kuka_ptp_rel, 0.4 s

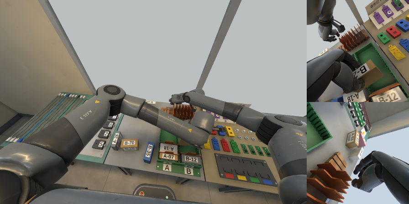R joints 57 47 -72 80 87 -28 -61, 694 -117 145, 50 -4 -86, 6 100 -1, 13, tips 17 32 124, 25 62 125, 6 61 124, -13 40 67. L joints 80 12 -92 101 56 -83 114, 407 -177 189, -28 -2 -96, -96 -6 28, 25, tips 16 -26 123, 25 -67 125, 6 -67 125, -14 -43 56. Torso joints 788. Base. Camera 132 7 742, 68 6 -73, 9 -100 0

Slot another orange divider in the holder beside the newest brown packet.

R: PTP_REL {A1 0.04, A2 -0.51, A3 0.11, A4 -0.67, A5 0.18, A6 -0.19, A7 -0.33}
L: PTP_REL {A1 -2.79, A2 -5.52, A3 -5.68, A4 -6.76, A5 -2.93, A6 7.25, A7 -3.90}
L: GRIP(10.4)
